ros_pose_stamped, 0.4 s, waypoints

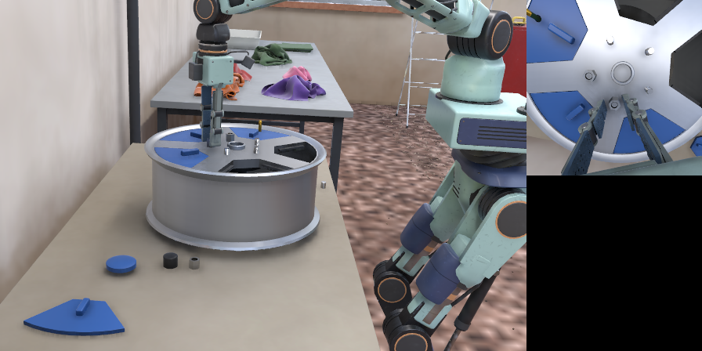R 617 80 208, 0 0 -100, -54 84 0, 34. Base. Camera 432 1375 567, 4 -94 -33, -100 -6 5
pose: {position: {x: 0.6169, y: 0.0804, z: 0.2083}, orientation: {x: 0.279, y: -0.960, z: 0.001, w: 0.001}}
gripper: {position: 0.0336}
base: {forward: 0.0000, left: 0.0000, turn_left: 0.000}

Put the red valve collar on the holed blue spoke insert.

pose: {position: {x: 0.6084, y: 0.0603, z: 0.2564}, orientation: {x: 0.285, y: -0.959, z: 0.001, w: 0.000}}
